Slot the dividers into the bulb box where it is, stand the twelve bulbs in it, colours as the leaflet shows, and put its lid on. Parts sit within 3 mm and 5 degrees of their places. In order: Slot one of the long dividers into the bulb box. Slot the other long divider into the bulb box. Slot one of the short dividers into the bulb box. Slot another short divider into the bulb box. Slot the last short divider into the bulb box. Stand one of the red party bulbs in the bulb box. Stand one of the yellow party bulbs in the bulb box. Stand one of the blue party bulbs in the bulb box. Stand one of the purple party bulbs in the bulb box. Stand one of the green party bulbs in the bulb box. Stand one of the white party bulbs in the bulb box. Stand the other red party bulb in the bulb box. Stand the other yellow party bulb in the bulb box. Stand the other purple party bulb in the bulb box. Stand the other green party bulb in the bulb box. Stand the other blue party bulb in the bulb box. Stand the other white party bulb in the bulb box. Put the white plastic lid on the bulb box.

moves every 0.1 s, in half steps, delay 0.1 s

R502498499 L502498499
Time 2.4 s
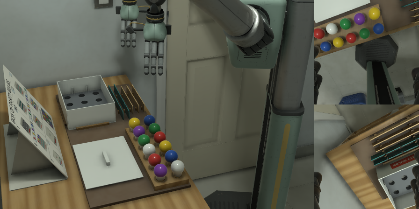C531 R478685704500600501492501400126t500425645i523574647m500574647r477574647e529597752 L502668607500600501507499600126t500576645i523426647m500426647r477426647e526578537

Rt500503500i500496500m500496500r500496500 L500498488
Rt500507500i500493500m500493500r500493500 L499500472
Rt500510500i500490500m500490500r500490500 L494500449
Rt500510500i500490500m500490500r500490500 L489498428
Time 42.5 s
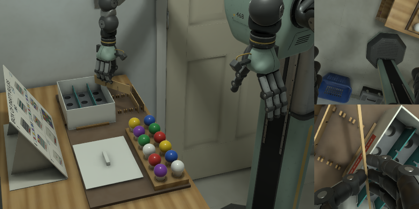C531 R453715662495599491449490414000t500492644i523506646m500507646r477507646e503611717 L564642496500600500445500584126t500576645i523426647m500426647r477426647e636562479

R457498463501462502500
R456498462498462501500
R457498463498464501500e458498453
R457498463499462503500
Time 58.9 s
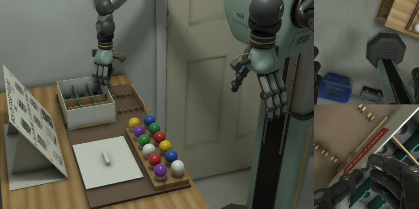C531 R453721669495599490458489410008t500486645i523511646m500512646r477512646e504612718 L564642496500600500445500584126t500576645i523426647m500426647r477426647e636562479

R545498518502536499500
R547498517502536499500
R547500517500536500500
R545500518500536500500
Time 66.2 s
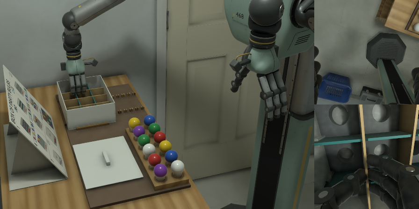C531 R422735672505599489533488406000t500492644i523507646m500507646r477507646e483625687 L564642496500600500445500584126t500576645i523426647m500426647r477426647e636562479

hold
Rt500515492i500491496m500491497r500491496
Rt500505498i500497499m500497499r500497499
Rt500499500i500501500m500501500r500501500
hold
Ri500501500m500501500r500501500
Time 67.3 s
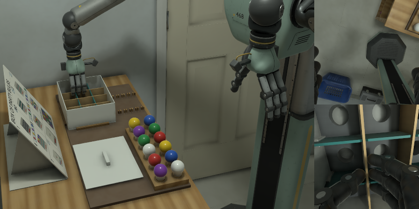C531 R422735672504599489533488406004t500489645i523511646m500511647r477511646e483624688 L564642496500600500445500584126t500576645i523426647m500426647r477426647e636562479

R502494499
R502478499t500499501i500501500
R505458497t500497501i500503501m500502500r500502501
R517440486500494500500t500494500i500506500m500506500r500506500
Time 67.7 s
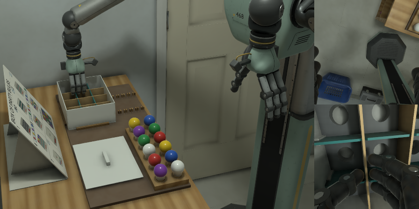C531 R422732672504599490533489406007t500487645i523511646m500512647r477512646e484622690 L564642496500600500445500584126t500576645i523426647m500426647r477426647e636562479

R532436472501488502500t500491500i500509500m500509500r500509500
R551454450504480502500t500489500i500511500m500511500r500511500
R569480434506474501500t500488500i500512500m500512500r500512500
R576494422507470503500t500488500i500511500m500511500r500511500
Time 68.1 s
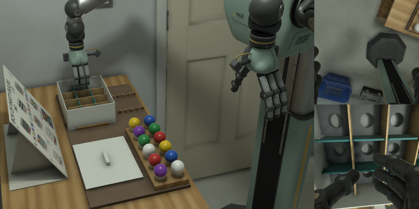C531 R428722667504600491541491409022t500479645i523520646m500520647r477520646e487616697 L564642496500600500445500584126t500576645i523426647m500426647r477426647e636562479

R575498425507470503500i500508500e498492501
R578498426507468503500
R578496426505468504500m500502500
R578498426505470504500
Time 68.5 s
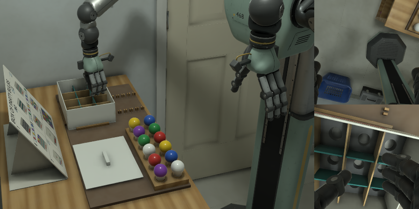C531 R444721650502600498561497421044t500468645i523530646m500530647r477530646e488615700 L564642496500600500445500584126t500576645i523426647m500426647r477426647e636562479

R577498427505470504500
R578498426505470504500
R577498427505470504500e475504454
R577498427504470507500e473502446
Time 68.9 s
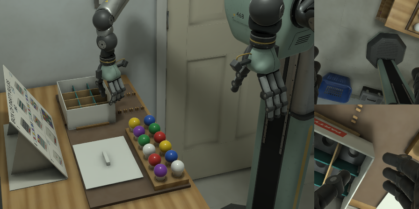C531 R461720635498600502578502438045t500467645i523531646m500531647r477531646e486616695 L564642496500600500445500584126t500576645i523426647m500426647r477426647e636562479

R578496426504468507500
R578498428503468505500
R578498428502470506500
R579498430503470508500e472502409
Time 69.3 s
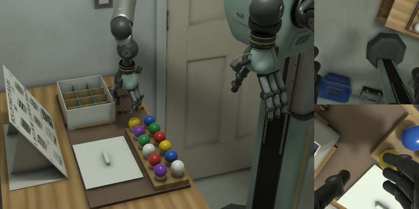C531 R477720619492600504591508459046t500467645i523531646m500531647r477531646e480618683 L564642496500600500445500584126t500576645i523426647m500426647r477426647e636562479

R579498427503470508500e471486388
R577496427502470506500e479480378
R576498430502470506500e489490379
R572502435502470506500e501494376
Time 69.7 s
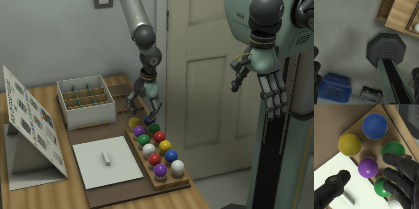C531 R494720603486599503597514481046t500467645i523531646m500531647r477531646e475616660 L564642496500600500445500584126t500576645i523426647m500426647r477426647e636562479

R565506442502474506500e507490381
R546512461500482504500e511500417
R528516477499490503500e508514457
R512512492498494501500e505510482
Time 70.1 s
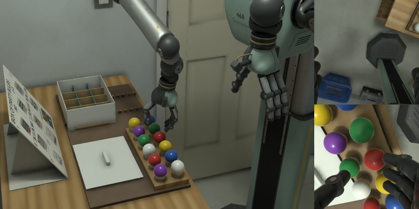C531 R507721590481598501598519499046t500467645i523531646m500531647r477531646e476615636 L565642495500600500445500584126t500576645i523426647m500426647r477426647e636562479

Re502502496
hold
hold
hold
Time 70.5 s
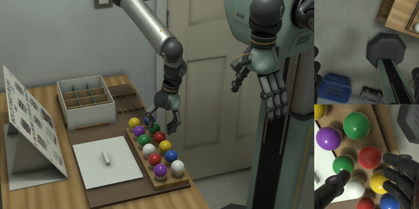C531 R508723589480598500598520502046t500467645i523531646m500531647r477531646e476616633 L565642496500600500445500584126t500576645i523426647m500426647r477426647e636562479

hold
hold
hold
R500500504
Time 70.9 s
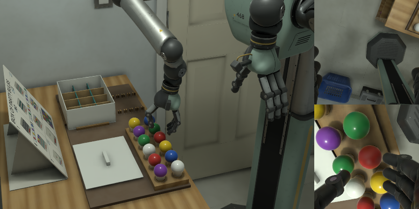C531 R508723589480598500598520502046t500467645i523531646m500531647r477531646e476616633 L565642495500600500445500584126t500576645i523426647m500426647r477426647e636562479

hold
hold
hold
R500512504
R498528508
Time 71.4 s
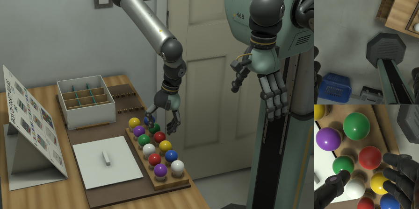C531 R508723589480598499598520502046t500467645i523531646m500531647r477531646e476617634 L565642496500600500445500584126t500576645i523426647m500426647r477426647e636562479

R498536508
R500536507
R499530506
R500520504
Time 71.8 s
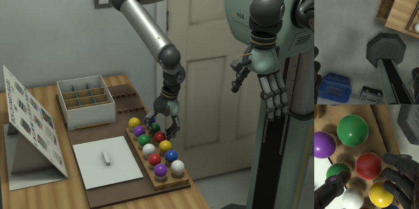C531 R508731590481598500598519502046t500467645i523531646m500531647r477531646e477622635 L565642496500600500445500584126t500576645i523426647m500426647r477426647e636562479

R501512502
hold
hold
Rt500502500i500498500m500498500r500498500
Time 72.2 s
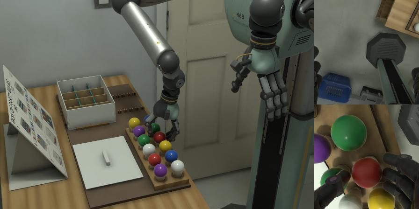C531 R508734590481598500598519502046t500467645i523531646m500531647r477531646e477624635 L565642496500600500445500584126t500576645i523426647m500426647r477426647e636562479

Rt500505500i500495500m500495500r500495500
hold
Rt500505500i500495500m500499500r500495500
Rt500502500i500501500m500498500r500501500
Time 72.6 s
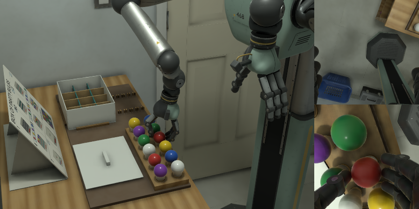C531 R508734590481598500598519502041t500470645i523527646m500529647r477527646e477624635 L565642496500600500445500584126t500576645i523426647m500426647r477426647e636562479

Rt500505499i500499500m500496499r500499500
Rt500506498m500494498
hold
R499496503t500506499i500497500m500493499r500497500
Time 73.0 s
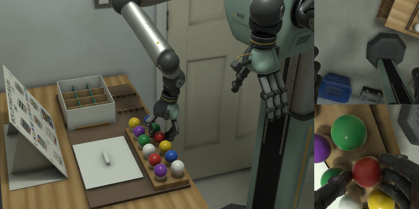C531 R508734590481598500598519502040t500472645i523526646m500530647r477525646e477624635 L565642496500600500445500584126t500576645i523426647m500426647r477426647e636562479

R501486502
R501470502500498500500m500492499
R501450502500494500500t500506499m500491499
R501432502500490500500
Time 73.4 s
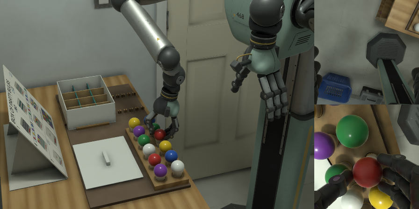C531 R508727590481598499598519504040t500472645i523523646m500530647r477523646e476620635 L565642495500600500445500584126t500576645i523426647m500426647r477426647e636562479

R497414507500484500500e492438517
R488408510500480500500e490418525
R459426524500476500500e491424560
R430452538500472500500
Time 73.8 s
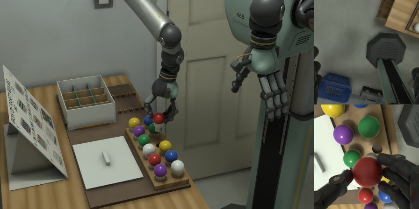C531 R503710593480598496596520518040t500473645i523523646m500530647r477523646e474604643 L565642495500600500445500584126t500576645i523426647m500426647r477426647e636562479

R414478548500472500500
R408492550500474500500
R407498551500474500500
R408498550498474501500
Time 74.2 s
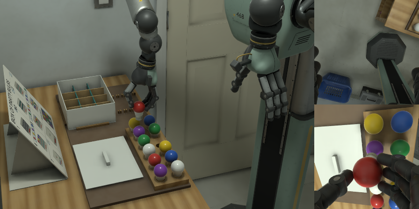C531 R483707603482598493591519537040t500473645i523523646m500530647r477523646e476601669 L564642496500600500445500584126t500576645i523426647m500426647r477426647e636562479

R408498550498474501500e524496585
R408498550499474503500
R410498549499474503500
R408498550501472502500
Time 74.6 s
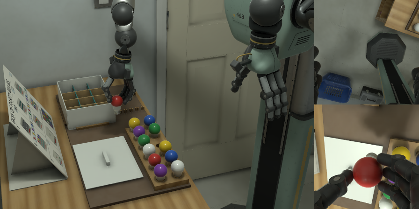C531 R466707612484598489583519552040t500473645i523523646m500530647r477523646e480601683 L565642496500600500445500584126t500576645i523426647m500426647r477426647e636563479

R409498551501472502500
R408498550499474503500i500499500m500490498r500499500
R410498549499474503500e507518515
R412500547501474502500e500518504
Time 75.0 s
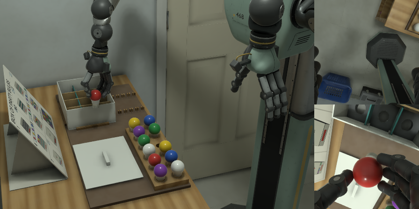C531 R445707622486598486571520568039t500473645i523523646m500530647r477522646e484602692 L564642496500600500445500584126t500576645i523426647m500426647r477426647e636563479

R413508549501472502500
R418518546501470502500
R441544534501470502500
R467562519499472503500
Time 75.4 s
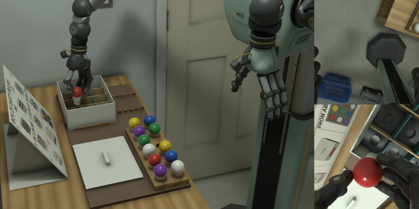C531 R427711632489598484555519581039t500473645i523522646m500530647r477522646e483605691 L564642496500600500445500584126t500576645i523426647m500426647r477426647e636562479

R488556508499480503500
R499538503501488502500
R504518500
hold
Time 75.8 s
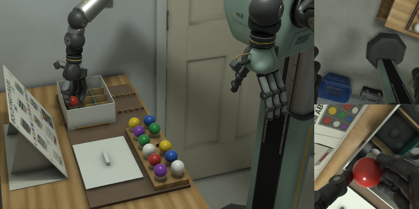C531 R424722633492598483544519588039t500472645i523522646m500530647r477522646e481611685 L564642496500600500445500584126t500576645i523426647m500426647r477426647e636562479

hold
hold
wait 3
R503496498
hold
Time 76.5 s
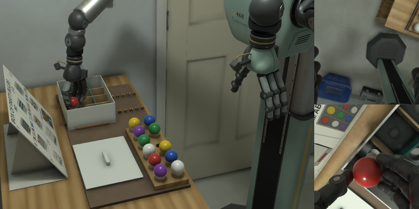C531 R424722633491598483544519588039t500472645i523522646m500530647r477522646e481611685 L564642496500600500445500584126t500576645i523426647m500426647r477426647e636562479

hold
hold
R506510501500498500500
R506522501499498498500
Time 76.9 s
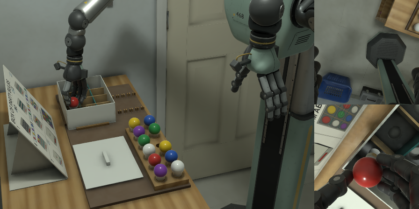C531 R424722633491598483544519588039t500472645i523522646m500530647r477522646e481610685 L564642496500600500445500584126t500576645i523426647m500426647r477426647e636562479

R506526501
R503522501
R501516502
R503512501
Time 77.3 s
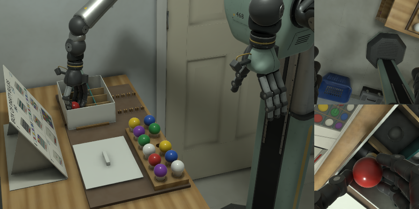C531 R425729633492598482543519588039t500472645i523522646m500530647r477522646e480614683 L564642496500600500445500584126t500576645i523426647m500426647r477426647e636562479

hold
hold
R503498501
hold
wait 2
